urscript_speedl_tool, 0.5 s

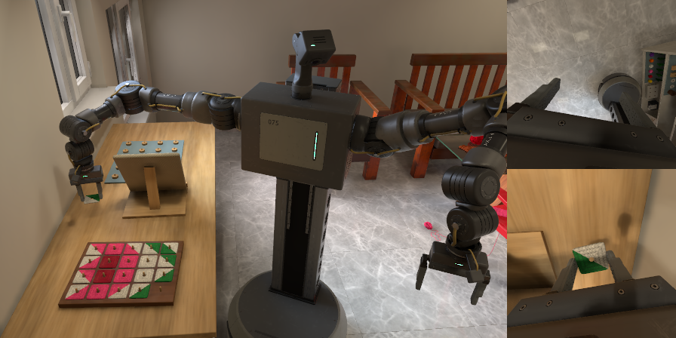R -607 866 1241, 0 100 0, -96 0 -26, 55. L 463 717 655, 0 100 0, -93 0 36, 110. Base. Camera 947, 1 51 86, 100 -1 0

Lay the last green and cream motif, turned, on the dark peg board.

speedl(in_tool([0.273, -0.052, 0.000, 0.00, 0.00, -0.43]), a=5) # right
rq_move(162) # right
speedl(in_tool([0.000, 0.000, 0.000, 0.00, 0.00, 0.00]), a=5) # left
rq_move(0) # left
set_base([0.000, 0.000, 0.000])
